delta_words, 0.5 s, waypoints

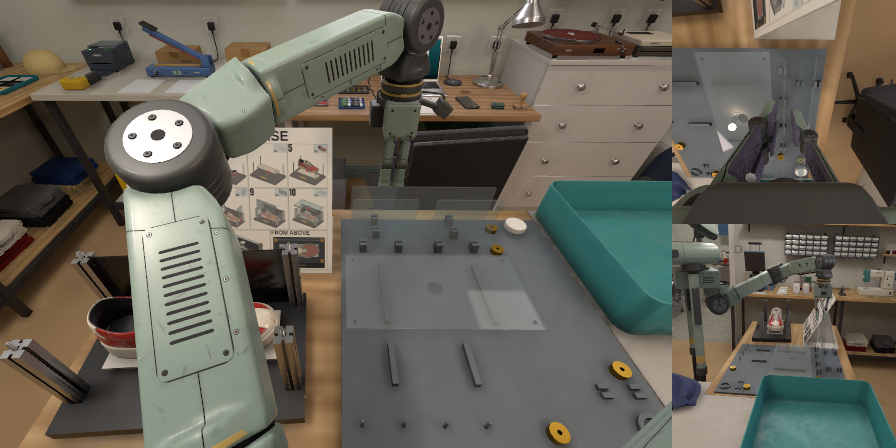R 104 327 513, 1 100 -1, 1 1 100, 18. Base. Head -29 41. Camera 535, 0 66 75, 100 0 0

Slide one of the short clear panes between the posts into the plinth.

R left 2 down 98 near 2 tipaway 0 close 3 B500500500
